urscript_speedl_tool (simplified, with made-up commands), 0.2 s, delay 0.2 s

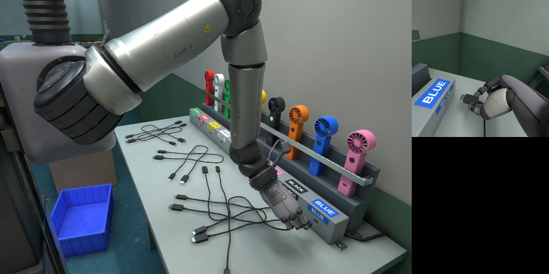R 214 408 420, 55 83 10, 18 -1 -98, 6, tips 13 25 104, 16 50 105, 6 38 53, -8 35 48. Base. Camera 1269, 0 43 90, 100 -1 0

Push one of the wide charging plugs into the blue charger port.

speedl(in_tool([0.020, -0.010, 0.064, 0.24, 0.27, -0.25]), a=5)
rq_move(255)
set_thumb([0.000, 0.000, 0.000])
set_index([0.000, 0.000, 0.000])
set_middle([0.000, 0.000, 0.000])
set_ring([0.000, 0.000, 0.000])
set_base([0.000, 0.000, 0.00])
